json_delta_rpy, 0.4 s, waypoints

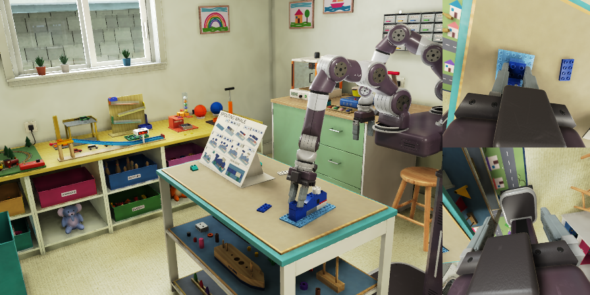R 349 -22 165, 0 0 -100, 0 -100 0, 94. L 126 610 83, -4 31 -95, 99 15 0, 30. Base. Camera -860 1507 731, 82 -49 -31, -53 -85 -5

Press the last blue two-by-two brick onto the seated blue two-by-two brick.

{"right": {"position": {"x": 0.0, "y": 0.8, "z": 0.0}}, "left": {"position": {"x": -0.6, "y": -0.3, "z": -12.1}, "rotation": {"roll": -0.3, "pitch": 0.1, "yaw": 0.0}, "grip": 0.00}}
